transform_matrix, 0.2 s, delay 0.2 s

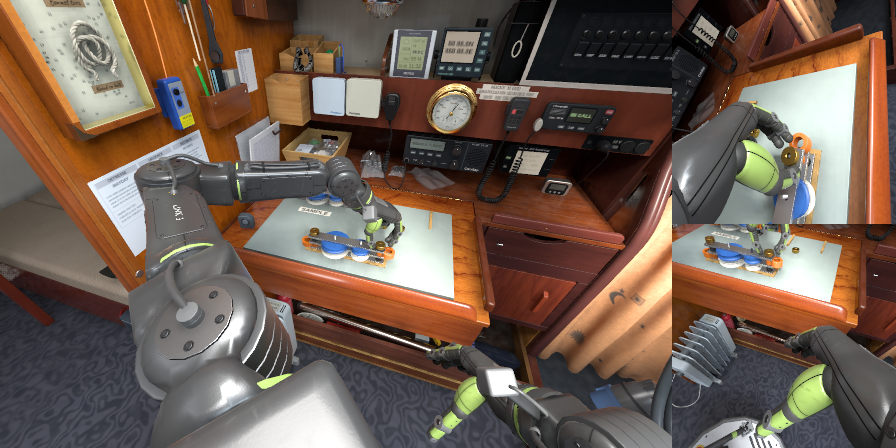R 281 141 63, -42 30 -86, 73 67 -12, 96, tips 15 -12 123, 21 106 124, 4 106 125, -13 107 122, -28 104 102. L 413 445 74, 0 1 -100, -98 20 0, 31, tips 15 -24 124, 24 -69 126, 6 -70 125, -10 -40 66, -21 -39 59. Base. Head 59 38. Camera 64 77 527, 40 67 -62, 86 -51 0
right matrix: -0.539 0.731 -0.418 0.281 0.678 0.671 0.301 0.141 0.501 -0.122 -0.857 0.063; gripper: 0.096; thumb: 0.015 -0.012 0.123; index: 0.021 0.106 0.124; middle: 0.004 0.106 0.125; ring: -0.013 0.107 0.122; little: -0.028 0.104 0.102
left matrix: -0.197 -0.980 0.003 0.413 -0.980 0.197 0.006 0.445 -0.006 -0.001 -1.000 0.074; gripper: 0.031; thumb: 0.015 -0.024 0.124; index: 0.024 -0.069 0.126; middle: 0.006 -0.070 0.125; ring: -0.010 -0.040 0.066; little: -0.021 -0.039 0.059
base: 0.000 0.000 0.000
head: 1.037 0.672

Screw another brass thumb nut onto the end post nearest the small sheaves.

right matrix: -0.538 0.731 -0.419 0.282 0.678 0.671 0.301 0.141 0.501 -0.122 -0.857 0.063
left matrix: 0.385 -0.923 -0.002 0.413 -0.923 -0.385 0.004 0.446 -0.004 0.001 -1.000 0.074; thumb: 0.015 -0.023 0.124; index: 0.024 -0.069 0.125; middle: 0.006 -0.069 0.125
